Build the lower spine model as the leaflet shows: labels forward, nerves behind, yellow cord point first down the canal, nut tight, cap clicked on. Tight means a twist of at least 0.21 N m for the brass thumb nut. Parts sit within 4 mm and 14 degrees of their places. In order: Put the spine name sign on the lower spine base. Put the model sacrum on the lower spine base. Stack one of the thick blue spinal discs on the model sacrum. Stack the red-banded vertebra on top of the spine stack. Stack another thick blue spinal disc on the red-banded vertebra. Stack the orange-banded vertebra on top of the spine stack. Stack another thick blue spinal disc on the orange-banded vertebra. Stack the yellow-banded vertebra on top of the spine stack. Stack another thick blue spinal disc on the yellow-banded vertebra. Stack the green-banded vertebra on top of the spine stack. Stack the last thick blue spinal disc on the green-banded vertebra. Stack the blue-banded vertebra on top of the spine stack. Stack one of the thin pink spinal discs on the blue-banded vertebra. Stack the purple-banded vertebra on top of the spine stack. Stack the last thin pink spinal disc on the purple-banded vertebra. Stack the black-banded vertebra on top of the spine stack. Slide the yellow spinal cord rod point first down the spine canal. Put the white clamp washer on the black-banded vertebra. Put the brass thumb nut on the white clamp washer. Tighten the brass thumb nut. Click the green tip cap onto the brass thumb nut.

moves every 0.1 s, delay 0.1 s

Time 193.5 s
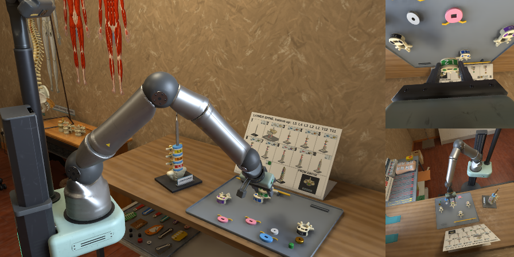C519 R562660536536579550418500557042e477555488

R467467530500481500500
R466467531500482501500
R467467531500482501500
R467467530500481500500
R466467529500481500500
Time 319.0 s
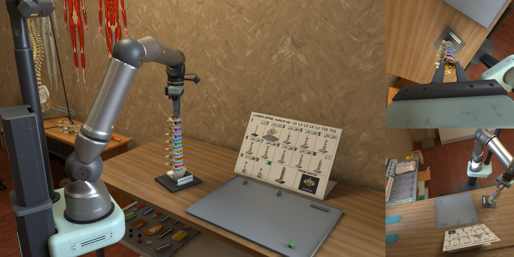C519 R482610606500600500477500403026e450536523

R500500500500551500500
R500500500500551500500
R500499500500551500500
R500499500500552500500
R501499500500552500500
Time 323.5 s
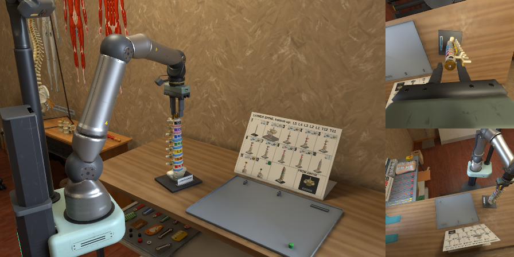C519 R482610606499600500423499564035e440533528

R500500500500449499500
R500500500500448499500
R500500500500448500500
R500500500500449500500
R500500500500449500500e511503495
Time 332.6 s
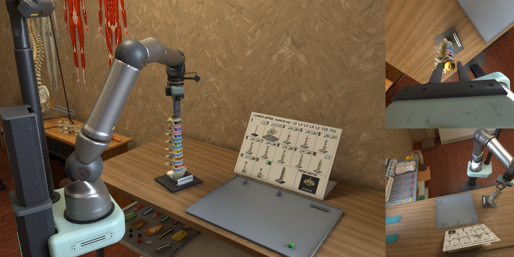C519 R482610606500600500539500408035e454538521

R500500500500453500500
R500500500500471500500
R500500500500490500500
hold
hold
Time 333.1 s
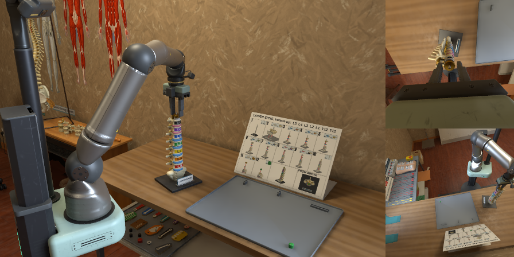C519 R482610606501600500576500435035e459540520

R500501500500501500465
hold
R500500499
hold
R500500499500503500500
R500500499500522500500
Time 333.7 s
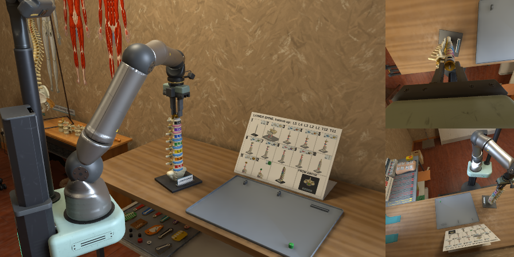C519 R482610606501600500575500434026e458540520

R500500499500542500500
R500500499500550500500
R500500499500552500500
R500500499500553500500
R500500500500552500500
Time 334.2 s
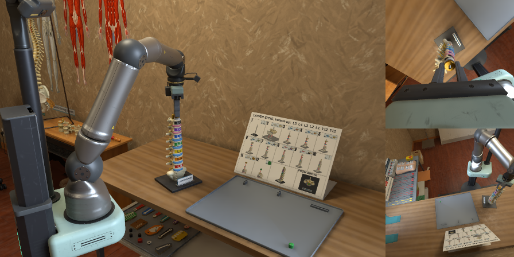C519 R482610606501600500504500400026e452536522

R500500500500552500500
R500500500500552500500
R500500500500552500500
R500500500500552500500
R500500500500551500500
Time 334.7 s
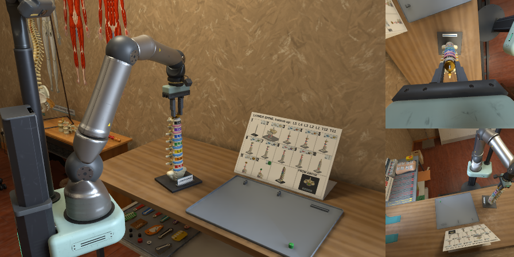C519 R482610606500600500418500442026e445534526

R500500500500551500500
R500500500500552500500
R500500500500552500500
R501500500500552500500e497499502
R501500500500551500500
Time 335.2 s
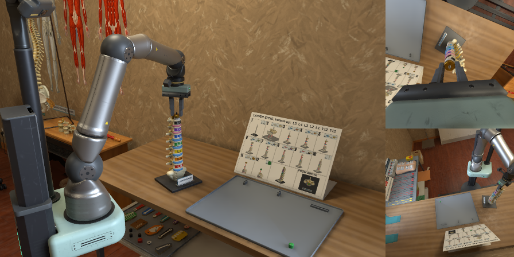C519 R482611606500600500411500546026e441533528

R501500500500551500500
R501500500500552500500
R501499500500552500500
R501499500500552500500
R501499500500552500500
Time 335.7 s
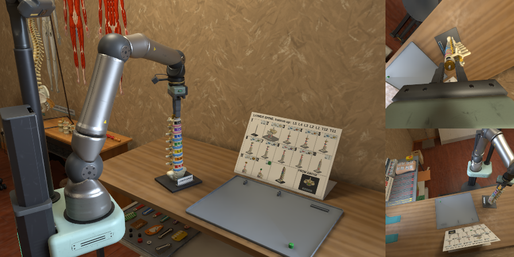C519 R482611606499600500479500598026e438533529

R501499500500551499500
R501499500500551499500
R501499500500551500500
R501499499500552500500
R501499499500552500500
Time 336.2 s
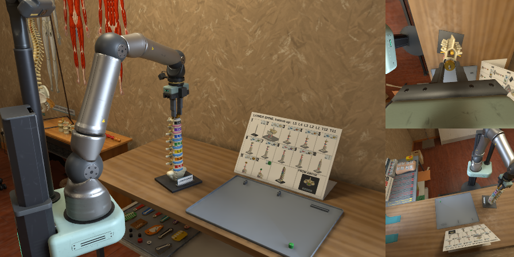C519 R482611606500600500570500571026e436533531

R501499499500552500500
R501499499500551500500
R501499499499551500500
R501499499499548500500
R501499499500530500500
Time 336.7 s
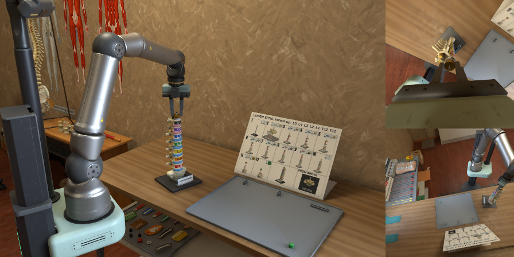C519 R482611606500600500598500481026e433532532

R501499499500511500500
hold
hold
R500499499500499500510
R500499499500499500508
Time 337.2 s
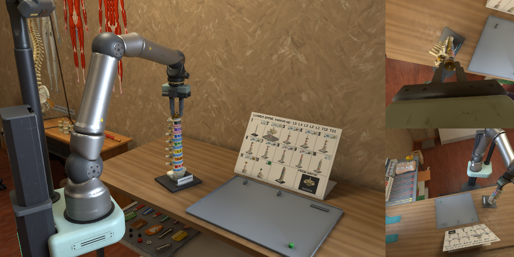C519 R482611606500600500593500464026e433532533

hold
hold
R500500500500496500500
R500500500500478500500e505501498
R500500500500459500500
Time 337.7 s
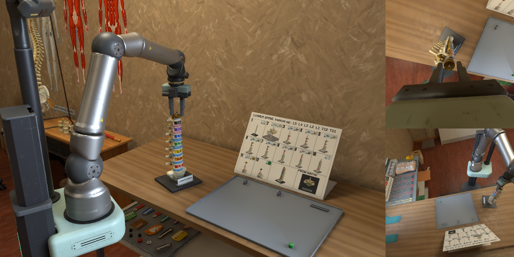C519 R482610606500600501598500478034e434532532

R501500500500450500500
R500500500500448500500
R500500500500448500500
R499500500500448500500
R500500500500449500500
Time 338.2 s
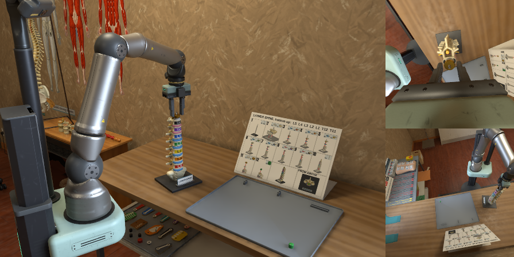C519 R482610606500600500579500561034e435533531

R500501500500449500500
R500500500500448500500
R500500500500448500500
R500500500500449500500
R500500500500449500500
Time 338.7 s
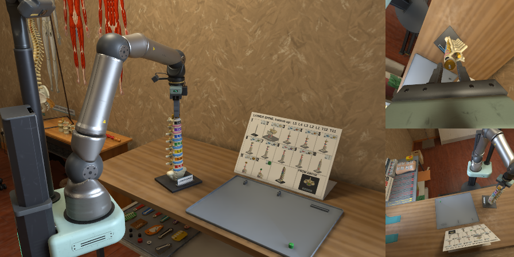C519 R482610606500600500492500600034e437533530

R500500500500449500500e508501496
R500500500500448500500
R501500500500448500500
R500500500500449500500
R500500500500449500500
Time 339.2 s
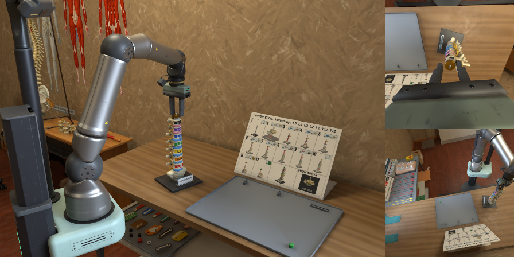C519 R482610606500600500408500540034e441533528

R500500500500448500500
R500500500500448500500
R500500500500448500500
R500500500500449500500e509502494
R500500500500449500500
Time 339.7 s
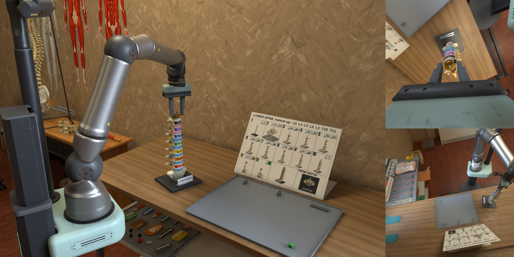C519 R482610606500600500411500453034e444534527

R500501499500449500500
R499500500500448500500
R500500500500448500500
R501500500500449500500
R500500500500449500500e514506493
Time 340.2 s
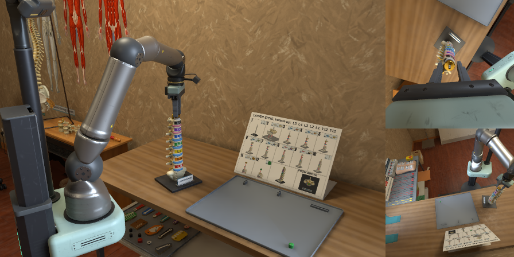C519 R482610606500600499500499400034e450536523

R500500500501448500500
R500501500500449500500
R500500500500452500500
R500500501500470500500
hold
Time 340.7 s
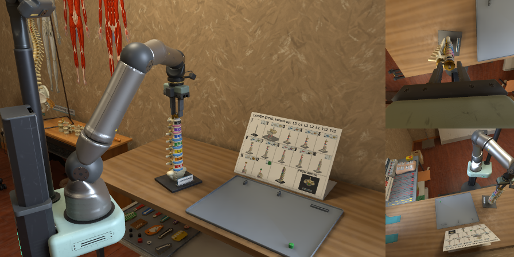C519 R482610606500600500573500432034e457539520

R499500500500499500500
hold
R500500500500500500465
hold
hold
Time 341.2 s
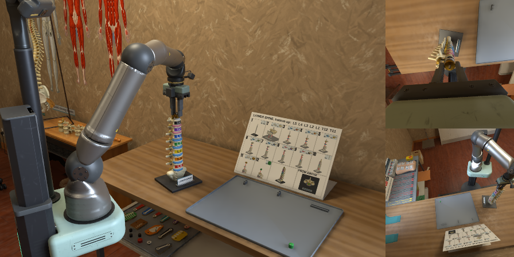C519 R482610606500600500576500435027e458539520

hold
R501500500500504500500
R501500500500522500500
R501500500500540500500
R501500500500548500500
R501500500500550500500
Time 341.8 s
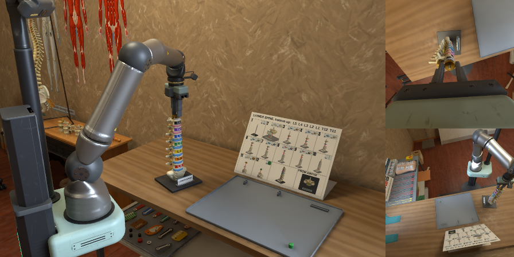C519 R482610606500600500552500414027e455538521

R501500500500550500500
R501500500500550500500
R501500500500550500500
R501500500500549499500
R501500500500550499500
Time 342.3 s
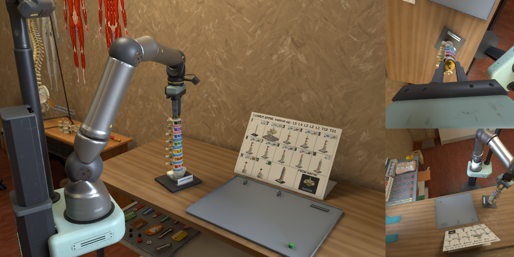C519 R482610606500600500460500408027e447535524

R501500499500550500500
R501500499500549500500
R501500499499550500500
R501500500499550500500
R500500500500550500500e497499502
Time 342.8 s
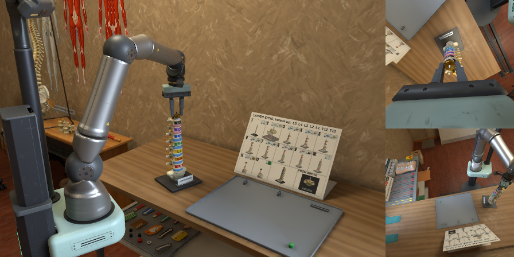C519 R482611606500600500401500489027e442534527

R500499500500550500500
R501499499500549500500
R501499499500549500500
R500499500500550500500
R500499500500550500500
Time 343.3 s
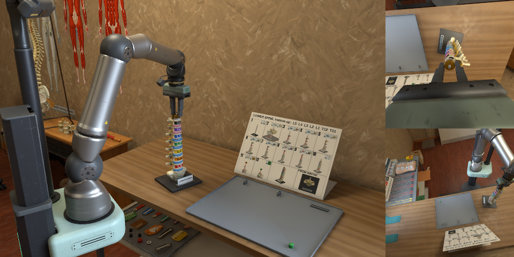C519 R482611606500600500426500568027e440533528

R500499500500550500500
R500499500500550500500
R500499500500546500500
R500499500500529500500
hold
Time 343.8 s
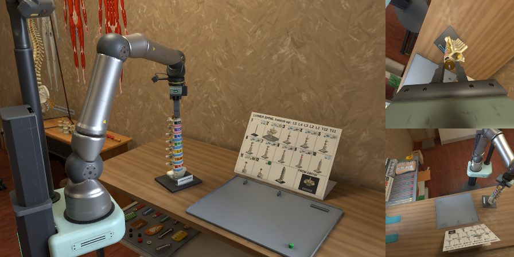C519 R482611606500600500510500600027e437533530

R500499500500502500500
hold
R500499500500501500517
hold
hold
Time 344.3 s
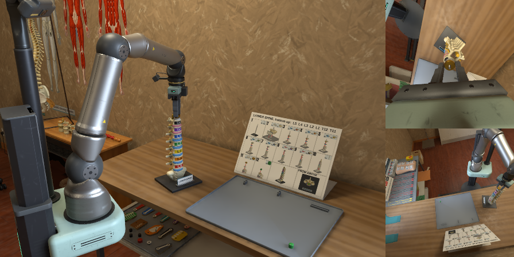C519 R482610606500600500519500598042e437533530

hold
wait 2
R500494500
R501486499
R502478498
R504475495500501500500
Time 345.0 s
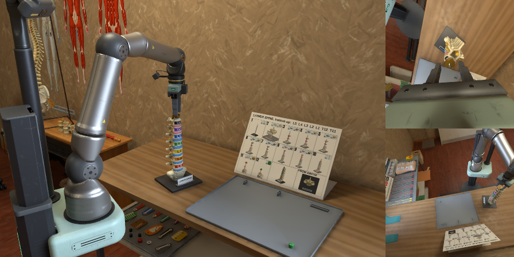C519 R482607606500600500519500598044e436532530

R511486487500503500500
R518501478500504500500
R525513470500506500500
R529520465500507500497
R531522463500507500500
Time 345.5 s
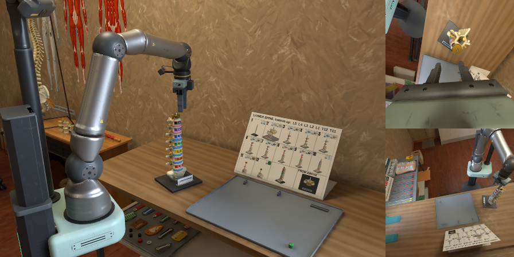C519 R490604597500600500525500597044e435531526

R532522463500507500500
R531522463500507500500
R531523462500507500500
R531523462499508500500
R531522463499508500497
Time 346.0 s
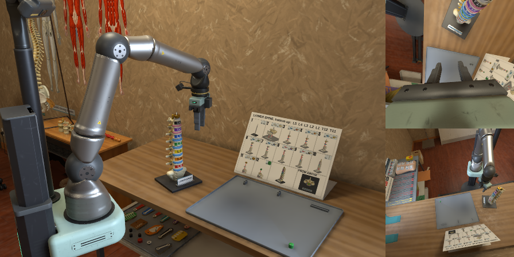C519 R507616576499600501538499592041e439532522

R531522463500507499500e518505492
R531522462500507499500
R531522462500507500500
R531523464500507500500
R532522463500508499500
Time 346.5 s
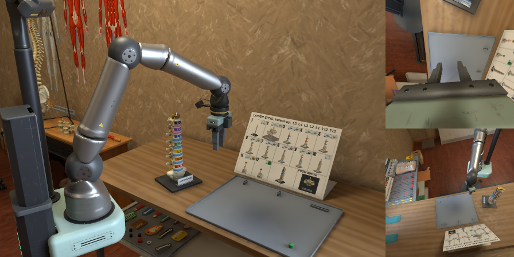C519 R524628555499600500551500586038e450535519

R531522463500507499500
R531522463500507500500
R531523462500507500497
R531523463500507500500
R531522463500507499500
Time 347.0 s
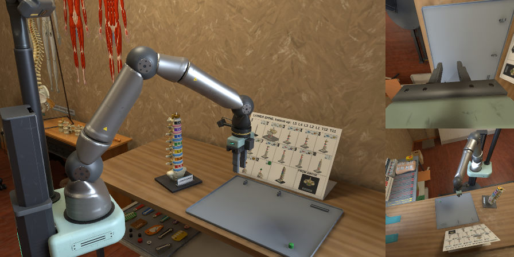C519 R542641534499600501562500578035e463542515

R531522463499508499500
R531522463499508500500
R531523463500507500500
R531523462500507499497
R531522463500507499497e526528482
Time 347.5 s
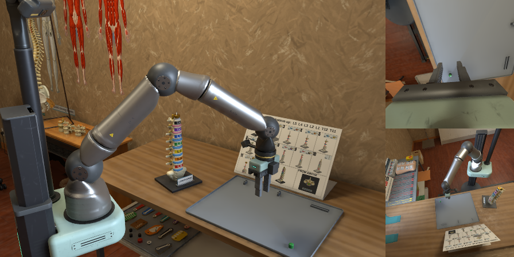C519 R559654514499600500573500568035e479554509

R531522464500507499500
R529521464500507499500
R526519469500506500500
R519513477500505500500
R511508487
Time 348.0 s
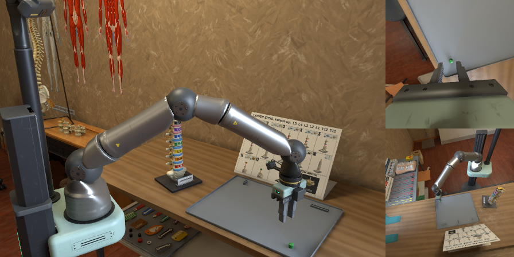C519 R576666493499600500582500558032e494574499

R505503495500501499500
hold
R500500500
hold
hold
hold
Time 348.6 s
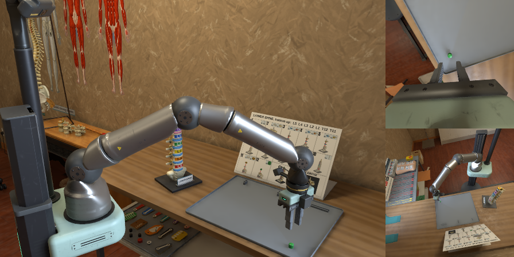C519 R578667491500600501583500556032e495575499

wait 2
R500506500
R500513500499500500500
R501522500
R500529501
R500532500
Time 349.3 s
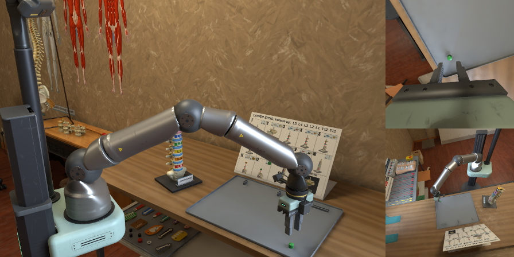C519 R578675491500600500583500556032e496578499

R500530500
R500523500
R500515500
R500508500
hold
